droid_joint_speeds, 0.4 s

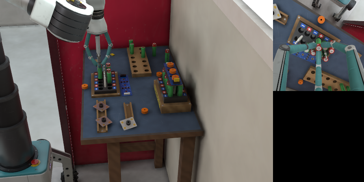R joints 68 31 -97 122 64 -85 4, 416 -19 94, 0 0 -100, 2 100 0, 13, tips 0 -12 199, 11 7 199, -12 8 199. Torso joints 455. Camera 410 -1320 804, 10 83 -55, 99 -12 -1

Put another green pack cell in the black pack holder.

[-0.06, -0.02, -0.05, -0.07, -0.08, 0.06, -0.02, 1.00, 0.000, 0.000, 0.000, 0.000, 0.000, 0.000, 0.000, 0.000, 0.000, 0.000]
